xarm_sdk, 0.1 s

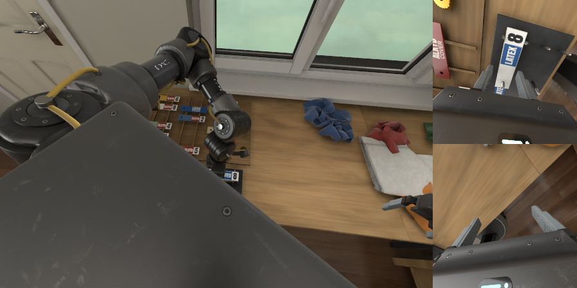R 517 -358 895, 0 0 -100, 0 -100 0, 110. L 304 198 803, 0 0 -100, -84 -55 0, 50. Head 40 60. Camera 101 42 1460, 38 32 -87, 64 -77 0
right.set_servo_cartesian([517.0, -357.7, 894.7, -180.0, 0.1, 0.0])
right.set_gripper_position(850)
left.set_servo_cartesian([304.1, 197.9, 802.7, -179.9, -0.1, -56.8])
left.set_gripper_position(385)
head.move(39.9, 60.1)

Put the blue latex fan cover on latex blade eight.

right.set_servo_cartesian([516.9, -357.3, 894.9, -180.0, 0.1, -0.1])
left.set_servo_cartesian([324.8, 234.7, 820.4, -179.9, -0.1, -56.8])
head.move(39.8, 60.0)
